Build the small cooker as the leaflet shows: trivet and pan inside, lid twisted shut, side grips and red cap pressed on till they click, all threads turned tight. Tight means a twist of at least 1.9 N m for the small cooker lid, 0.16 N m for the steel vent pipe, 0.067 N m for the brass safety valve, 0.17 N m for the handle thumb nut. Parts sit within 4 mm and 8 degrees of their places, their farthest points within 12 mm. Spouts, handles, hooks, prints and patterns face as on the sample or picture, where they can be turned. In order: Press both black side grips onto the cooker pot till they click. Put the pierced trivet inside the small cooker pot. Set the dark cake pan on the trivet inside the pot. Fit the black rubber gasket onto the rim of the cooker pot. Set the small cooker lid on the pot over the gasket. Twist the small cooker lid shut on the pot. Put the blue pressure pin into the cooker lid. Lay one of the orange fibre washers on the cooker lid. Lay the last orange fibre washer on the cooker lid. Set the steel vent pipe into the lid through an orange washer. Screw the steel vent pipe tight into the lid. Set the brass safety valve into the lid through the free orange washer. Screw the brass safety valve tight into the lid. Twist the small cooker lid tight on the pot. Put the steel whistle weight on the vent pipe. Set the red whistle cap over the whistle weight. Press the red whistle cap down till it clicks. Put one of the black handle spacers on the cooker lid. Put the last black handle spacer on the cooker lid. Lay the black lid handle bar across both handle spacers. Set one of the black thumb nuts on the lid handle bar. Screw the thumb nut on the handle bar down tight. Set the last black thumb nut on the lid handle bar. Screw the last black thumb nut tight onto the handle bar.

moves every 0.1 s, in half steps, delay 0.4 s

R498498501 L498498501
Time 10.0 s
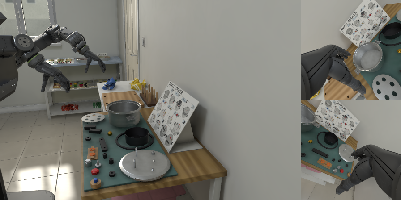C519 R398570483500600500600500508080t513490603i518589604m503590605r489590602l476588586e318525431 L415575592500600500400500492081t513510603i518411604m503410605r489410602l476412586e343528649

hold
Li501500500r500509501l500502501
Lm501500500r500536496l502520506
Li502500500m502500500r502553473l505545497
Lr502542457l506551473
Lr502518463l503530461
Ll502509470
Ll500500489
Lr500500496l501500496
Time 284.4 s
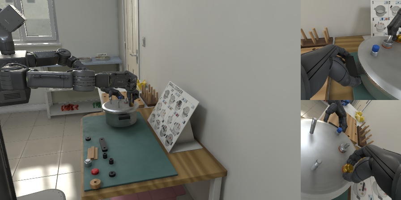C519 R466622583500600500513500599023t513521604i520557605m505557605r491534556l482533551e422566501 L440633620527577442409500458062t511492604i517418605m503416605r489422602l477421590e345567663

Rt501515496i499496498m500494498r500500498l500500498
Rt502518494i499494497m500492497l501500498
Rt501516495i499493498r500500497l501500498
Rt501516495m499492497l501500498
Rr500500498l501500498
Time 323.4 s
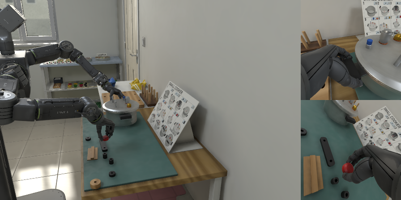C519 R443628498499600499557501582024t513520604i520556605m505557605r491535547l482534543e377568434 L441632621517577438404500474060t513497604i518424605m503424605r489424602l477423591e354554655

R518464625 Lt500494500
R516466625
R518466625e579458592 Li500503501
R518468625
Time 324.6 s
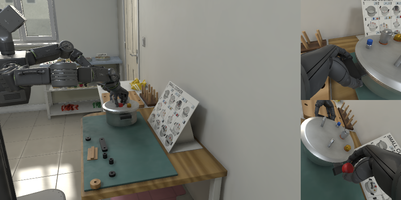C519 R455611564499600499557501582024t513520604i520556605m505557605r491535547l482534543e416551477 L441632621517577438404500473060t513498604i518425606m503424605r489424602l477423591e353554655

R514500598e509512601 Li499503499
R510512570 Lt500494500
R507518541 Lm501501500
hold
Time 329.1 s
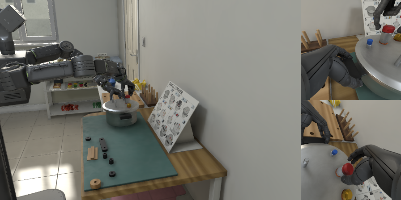C519 R459613595501600499557500582041t513512604i520566605m506566605r492534555l482533550e421552507 L441632621517577438404500473060t512497604i518424606m504424605r489424602l477423591e353554655

R497482497502500500500 Li500503500m499502500
hold
hold
Rt500503500i500496500m500496500
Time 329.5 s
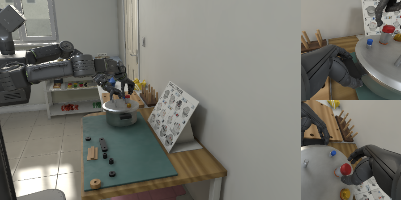C519 R459610594500600499557500582041t513512604i520566605m506566605r492534555l482533550e421551506 L441632621517577438404500473060t512497604i518424606m504424606r489424602l477423591e353554655

Rt500505500i500495500m500495500 Li500503500
Rt500505500i500494500m500495500 Lt499494501
Rt500504500i500494500m500495500
Rt500504500i500494500m500495500
Rt500504500i500494500m500495500 Lt499494500m501501499
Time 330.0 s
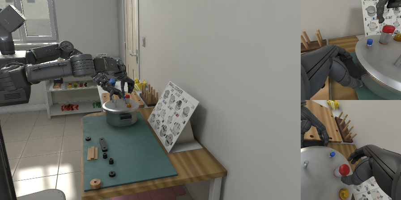C519 R459609594500600500557500582037t513514604i520564606m506564605r492534555l482533550e421551505 L441632621517577438404500473060t512497604i518424605m503424606r489424602l477423591e353554655

Rt500504500i500494500m500495500
Rt500504500i500494500m500495500
Rt500504500i500494500m500495500 Lt499495500m500502500
Rt500504500i500495500m500494500
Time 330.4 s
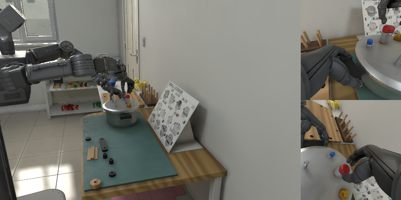C519 R459609594500600500557500582025t513519604i520557606m506557605r492534555l482533550e421551505 L441632621517577438404500473060t512497605i518424605m503424606r489424602l477423591e353554655

Rt500505500
Rt500505500
Rt500505500
Rt500502499i499499499m500498499
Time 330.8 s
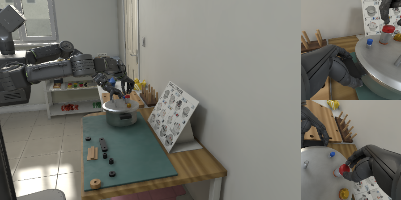C519 R459609594500600500557500582012t513524605i520549606m506550606r492534555l482533550e421551505 L441633621517577438404500473060t512497605i518424605m504424605r489424602l477423591e353554655

R498500500t500506498i499497498m499496498r500500499l500500499
R498506500t500502500i500501500m499500500r500500501l501500500
R498514500i500501501
R499520498m500502501r500500501
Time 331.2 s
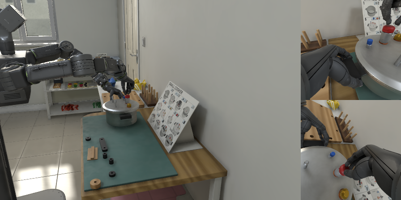C519 R459609594500600500557500582004t513530604i520547605m506547605r492534555l482533550e421551505 L441633621517577438404500473060t512497605i518424605m504424605r489424602l477423591e353554655

R499518498
R497518497 Lt500496500m499502501
Ri501502500
hold
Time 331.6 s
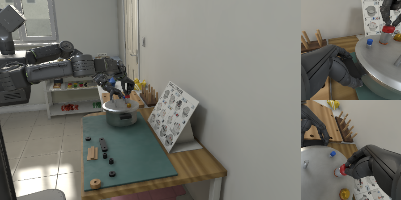C519 R459610594500600501557499582001t513532604i519546605m505546605r492534556l483533550e421551505 L441632621517577438404500473060t512497605i518424605m504424605r489424602l477423591e353554655

R499518496i501502501m501501501 Lm500503500
Ri501502501
Rt500501500m501502501 Lt499497500i499504500
Rt499501500i501503501
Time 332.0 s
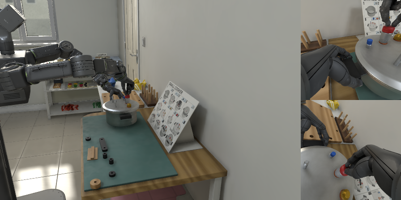C519 R459610594501600501558499582002t513531604i520546604m505546605r492534556l483533550e421552505 L441632621517577438404500473060t513497605i518424605m503424606r489424602l477423591e354554655

Lm501503499
R499522498i501503502m500502502 Li500505500
R499526498i501504502
hold
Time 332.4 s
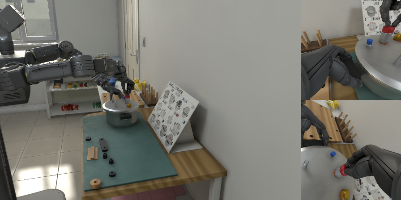C519 R459610594501600501558499582002t513531605i520546605m506546605r492534556l483533550e421552505 L441632621517577438404500473060t512497605i517424605m503424606r489424602l477423591e354554655

Rm500503502 Lm500504500
hold
Ri501506502
Lt500498500i500505501
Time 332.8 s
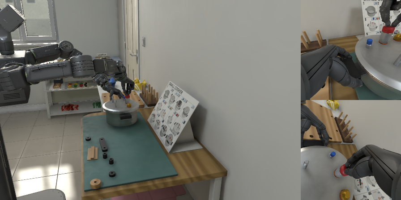C519 R459610594501600501558498582002t513531605i520545605m505546605r492534556l483533550e421552505 L441632621517577438404500473060t512497605i517424605m504423605r489424602l477423591e354554655

Rm500503502
Ri501506501m500503502 Li500506501
R499526496i501507501
R499530496t500501500e501506506
Rm500504502 Li501506500m500504500
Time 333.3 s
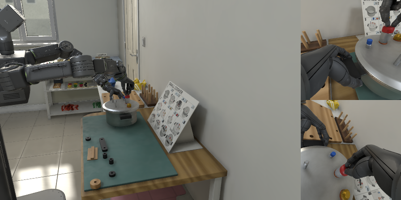C519 R459610594501600501557499582002t512531605i520546605m505547605r492534556l483533550e421552506 L441632621517577438404500473060t513497604i517424605m503424605r489424602l477423591e354554655

hold
Ri502507502
Rm501504503 Li500506500
Ri502507503 Lm500505499
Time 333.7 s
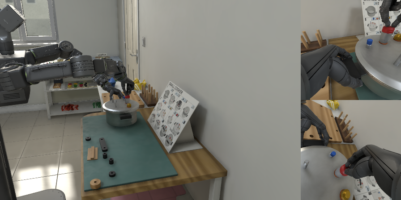C519 R459610594501600501557498582002t512531605i519546604m505547605r492534556l483533550e421551506 L441632621517577438404500473060t513497604i518424606m503424605r489424602l477423591e354554655

hold
R499528498t500498500i502511503m501507503
R499520498t500492499i502518502m501515502
R499508498t500490499i502521501m500516502
R499494498i501521501m500516502
R500482498t500497500i501519501m500514502 Li499506500
R499470498i499498500m500512503 Lm500504500
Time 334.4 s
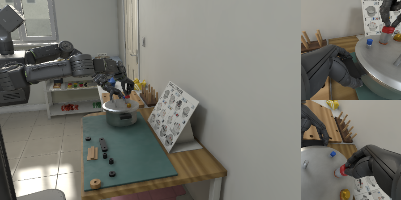C519 R459610594501600501558498582002t512531605i520546605m505547605r492534556l483533550e421551506 L441632621517577438404500473060t513497604i518424605m503424605r489424602l477423591e354554655

R495466497t500501501i499490500m500497500 Lt499496500
R494474499i499490500m500492499 Li500504500m500502500
Rm500492498 Lt499495500i500503500m500502500
R498496500i500498500m500495499
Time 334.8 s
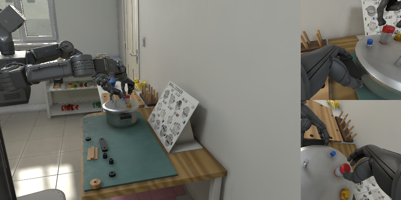C519 R460609594500600500557500582031t512522604i521567605m505564606r492534556l483533550e421550505 L441633621517577438404500474060t513499604i518426605m503426605r489424602l477423591e353554655

Ri500499500
Lm500502501
Lt499495501i500503501m500501501
R496494493t500495500i500505500m500505500
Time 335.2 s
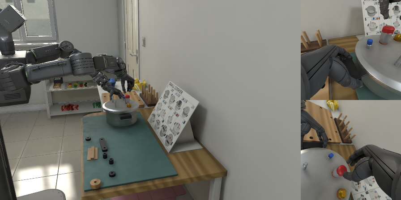C519 R459605594500600500557500582021t512523605i520556606m505557605r492534556l483533550e420549505 L441633621517577438404500474060t513498604i517425605m503425605r489424602l477423591e353554655

R495482485m500506500 Lt499494501
R493482461 Li500503500
R487494431e495492435 Lm501501499
R482512401e491498407
R480522384e486506394
R478528376e479512388 Lt499494500i500502500
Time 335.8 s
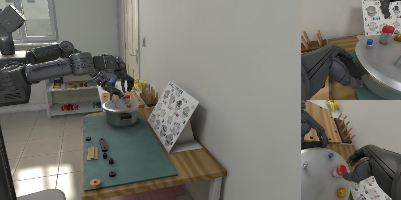C519 R459604593500600500557500582029t512519605i520560606m505560605r492534556l483533550e420548502 L441632621517577438404500473060t513498605i517425606m503425606r489424602l477423591e353554655

R478530374 Lm500501500
R476532373
R476534373
R476534375 Lm499501500
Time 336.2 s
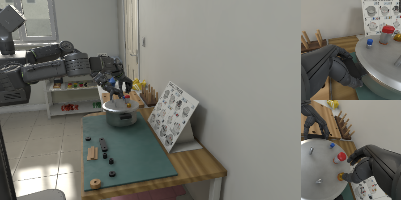C519 R457606577501600500558499582030t512518605i520561606m505561605r492534556l483533550e418548485 L441632621517577438404500473060t512498605i518425606m504424605r489424602l477423591e353554655

R478536376
R478536376
R478538376 Lt500495500
R478538376
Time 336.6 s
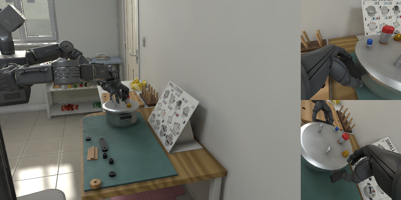C519 R453612553501600501558499582030t512518605i520561606m505561605r492534556l483533550e411553466 L441632621517577438404500473060t512497605i518424605m504424605r489424602l477423591e353554655

R478538376
R477538378
R477540378
R477542380 Lm501501500
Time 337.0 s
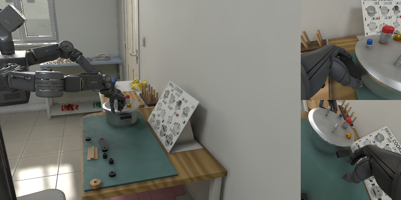C519 R450617535501600501558499582030t512518605i520561606m505561605r492534556l483533550e399559449 L441632621517577438404500474060t512497605i518424605m503424605r489424602l477423591e353554655

R479544380
R480544384e424526464
R480546393e435526472
R482544410
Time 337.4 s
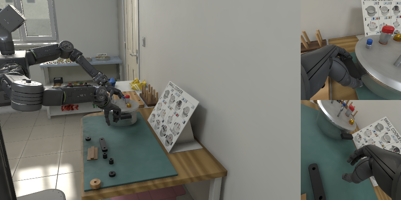C519 R446625511501600501557499582030t512518605i520561606m505561605r492534556l483533550e384565438 L441632621517577438404500473060t512497604i518424605m503424605r489424602l477423591e353554655

R486540435
R491530459
hold
R497506493 Li501502500m500501500
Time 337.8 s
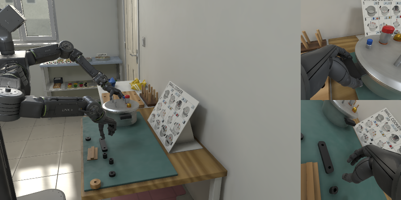C519 R443632495500600500558499582030t512518605i520561606m505561605r492534556l483533550e372569432 L441632621517577438404500473060t512497604i517424605m504424605r489424602l477423591e354554655

hold
hold
hold
Lm499501500
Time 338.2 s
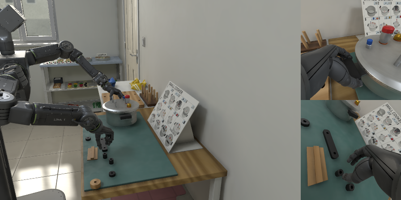C519 R442637488500600500558500582030t512518605i520561606m505561605r492534556l483533550e370570431 L441632621517577438404500473061t512497604i518424605m504424605r489424602l477423591e354554655

hold
R497498503 Li499503500
hold
Lt501494500
Li500502500
Lm501502500
hold
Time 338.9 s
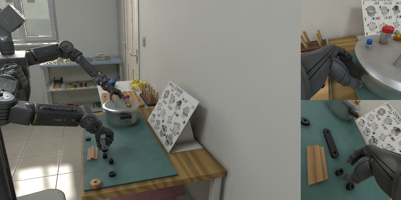C519 R442637488500600500557500582030t512518605i520561606m505561605r492534556l483533550e370570431 L441632621517577438404500474060t512497604i517424605m503424605r489424602l477423591e354554655

hold
R498510500
R498524500
R498538500
R498546500
R498544500e527490508
R498534501e525488508
